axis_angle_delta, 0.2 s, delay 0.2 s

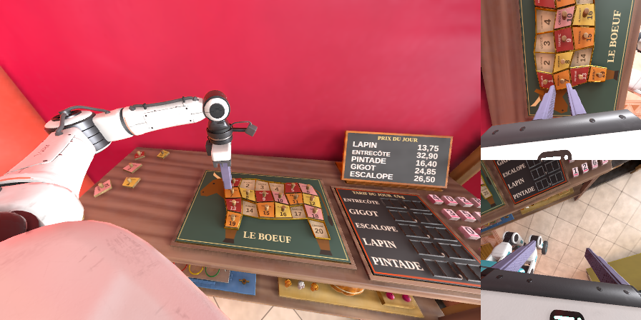R 335 -382 269, 0 0 -100, 0 -100 0, 128. L 430 313 72, 4 -5 -100, -78 -62 0, 28. Base. Head 36 38. Camera 140 51 468, 64 46 -62, 59 -81 0

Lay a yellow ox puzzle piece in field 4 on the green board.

right position: 0.0 0.0 0.0; rotation: -0.94 -0.35 0.04 0.1
left position: -4.7 9.0 0.1; rotation: 0.36 0.17 0.92 3.2
base: 0.0 0.0 0.0
head: -0.1 0.0
